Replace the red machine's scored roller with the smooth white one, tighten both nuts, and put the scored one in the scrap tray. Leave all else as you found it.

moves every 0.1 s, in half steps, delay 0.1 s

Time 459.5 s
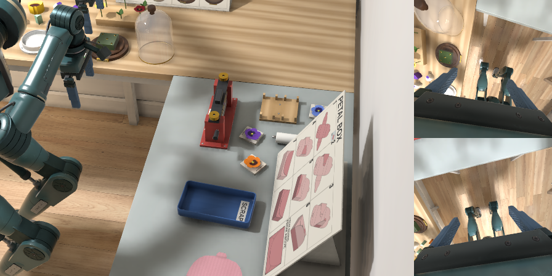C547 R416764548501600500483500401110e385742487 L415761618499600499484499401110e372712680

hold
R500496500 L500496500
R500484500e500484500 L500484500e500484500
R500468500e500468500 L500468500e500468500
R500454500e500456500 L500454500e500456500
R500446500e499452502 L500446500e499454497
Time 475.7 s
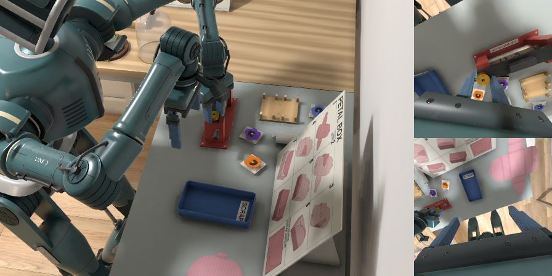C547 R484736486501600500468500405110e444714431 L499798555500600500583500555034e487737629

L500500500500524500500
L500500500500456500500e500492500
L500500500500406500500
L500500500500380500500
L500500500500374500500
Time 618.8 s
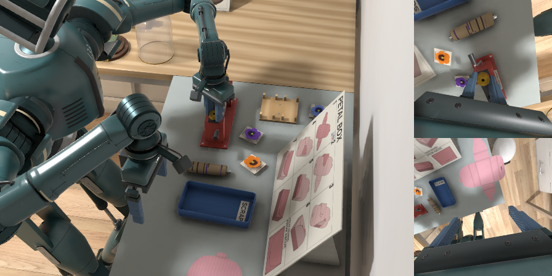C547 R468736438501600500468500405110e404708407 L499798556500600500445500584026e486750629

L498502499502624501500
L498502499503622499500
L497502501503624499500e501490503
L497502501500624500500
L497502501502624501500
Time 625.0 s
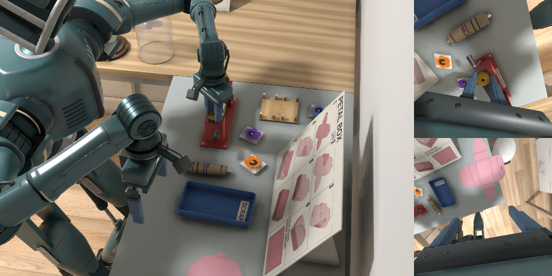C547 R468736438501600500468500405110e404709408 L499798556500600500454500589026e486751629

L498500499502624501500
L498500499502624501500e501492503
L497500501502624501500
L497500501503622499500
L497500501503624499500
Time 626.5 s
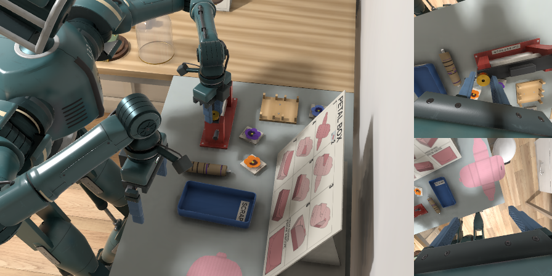C547 R468736438501600500468500405110e404709408 L499798556500600500540501591034e486750629

L500498500500376500500e501502496
L500500500500376500500
L500500500498378499500
L500500500498376499500e500500500
L500500500499374502500
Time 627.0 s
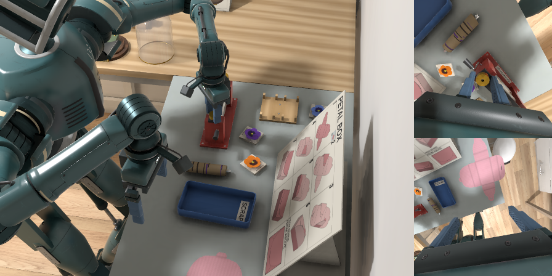C547 R468736438501600500468500405110e404709408 L499798556500600500437501577034e486751629

L500500500499376502500
L501500498498376499500
L500500500498376499500
L500500500499378502500e500500500
L500500500499378502500
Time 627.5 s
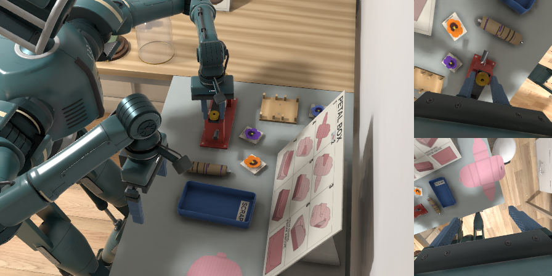C547 R468736438501600500468500405110e404709408 L499798556500600500402500478034e486752629

L500500500499374502500
L500500500498376499500
L500500500498376499500
L500498500498376499500e500500500
L500500500499376502500
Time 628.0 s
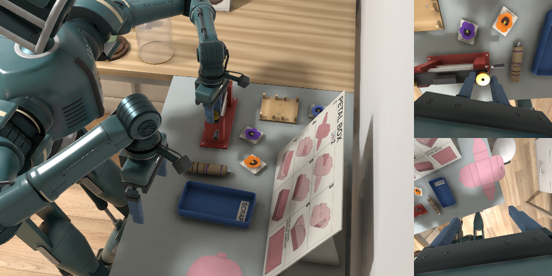C547 R468736438501600500468500405110e404709408 L499798556500600500475500403034e486753629

L500500500499374502500
L500500500497376501500
L500498500498374499500e499500502
L500500500500376500500
L500500500499378502500
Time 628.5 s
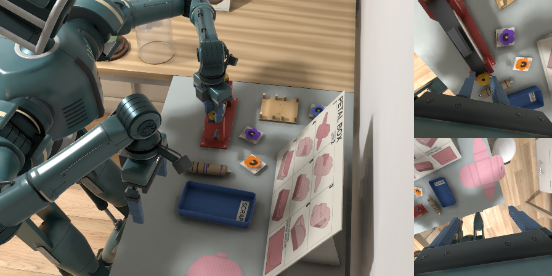C547 R468736438501600500468500405110e404709408 L499798556500600500576500436034e486754628

L500500500497386501489
L500500500498424499500
L500500500500478500500
L498500499502544501500
L498500499502594501500
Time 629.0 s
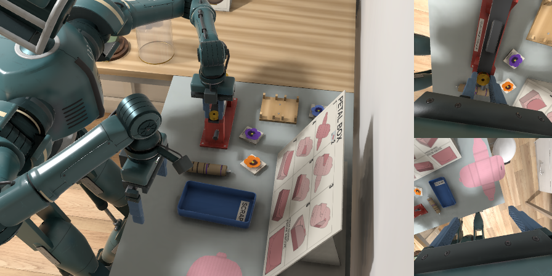C547 R468736438501600500468500405110e404709408 L499798556500600500596500473026e486755628

L498500499500620500500e500488504
L498500499500626500500
L498500499501624498500
L498500499501624498500
L498500499502624501500
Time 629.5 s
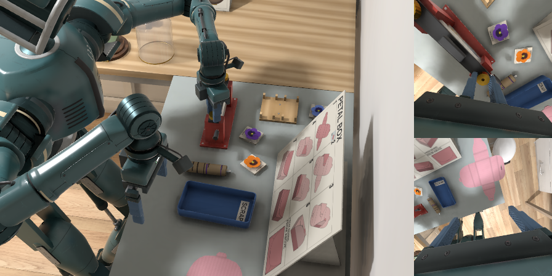C547 R468736438501600500468500405110e404709408 L499798556500600499521499402026e486753629

L498500499502624501500
L498500499503626499500
L498500499503624499500
L498500499503626499500e502490501
L498500499502624501500
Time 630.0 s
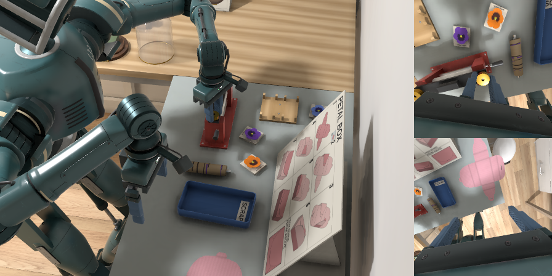C547 R468736438501600500468500405110e404709408 L499798556500600500422500437026e486752629

L498500499502624501500
L498500499502624501500
L498500499501624498500
L498500499501626498500
L498500499503624499500
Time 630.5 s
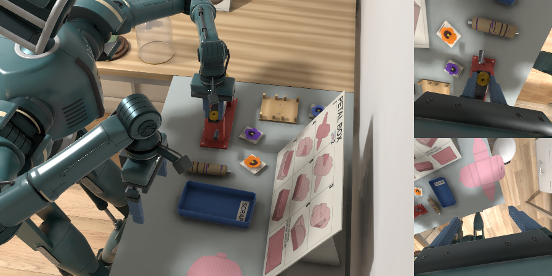C547 R468736438501600500468500405110e404709408 L499798556500600499409500541026e486752629

L498500499503626499500e502490501
L498500499502624501500
L498500499502624501500
L498500499502626501500
L498500499500624500500
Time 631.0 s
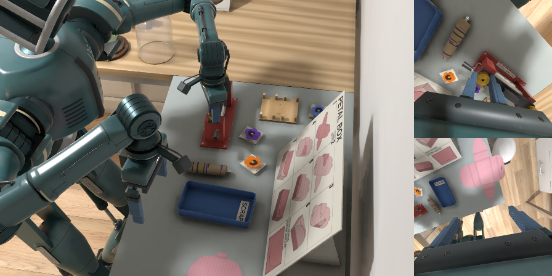C547 R468736438501600500468500405110e404709408 L499798555500600500496500600026e486750629

L498500499500624500500
L498500499502626501500
L497500501503622499500e501488503
L497500501501614498500
L498500499500574500500
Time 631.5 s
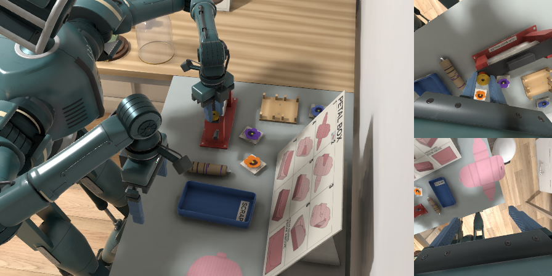C547 R468736438501600500468500405110e404709408 L499798555500600499586500550026e486749629

L498500499502532501500
hold
hold
L497500501500450500514
L498500499497400501508
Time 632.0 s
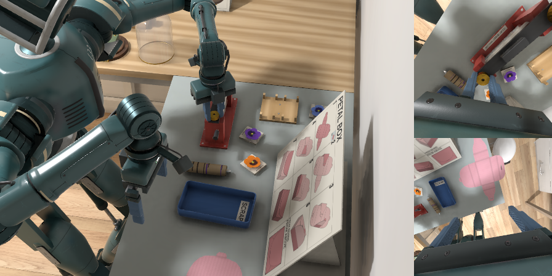C547 R468736438501600500468500405110e404709408 L499798555500600500588500548032e486749629

L500500500497376501500
L502500501500376500500
L502500501500376500500
L500500500500376500500e501500498
L500500500497376501500
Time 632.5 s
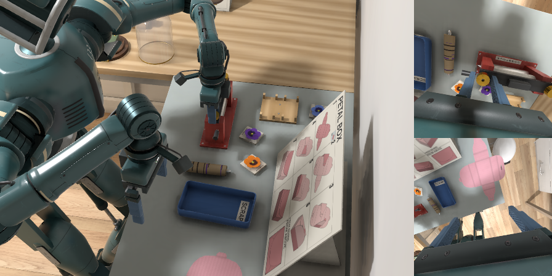C547 R468736438501600500468500405110e404709408 L499798556500600500497500600034e486750629

L500500500497376501500
L500500500499376502500
L500500500500376500500e502498501
L500500500500378500500
L500500500500376500500
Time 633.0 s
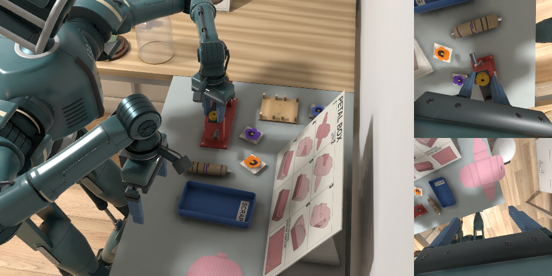C547 R468736438501600500468500405110e404709408 L499798556500600500410500543034e486751629

L500500500497376501500
L500500500497376501500
L500500500499376502500
L500500500500376500500e501502496
L500500500500376500500
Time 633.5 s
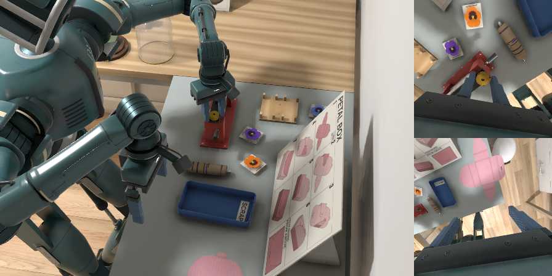C547 R468736438501600500468500405110e404709408 L499798556500600500422500438034e486753629

L500500500498378499500
L500500500497378501500
L501500498497376501500e500500500
L501500498499376502500
L500500500500376500500
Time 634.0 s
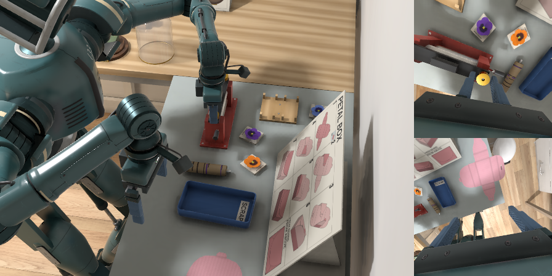C547 R468736438501600500468500405110e404709408 L499798555500600500520500402034e486753629

L498500499498378499500
L500500500498378499500
L500500500497376501500e498504499
L500500500499386502489
L500500500500426500500
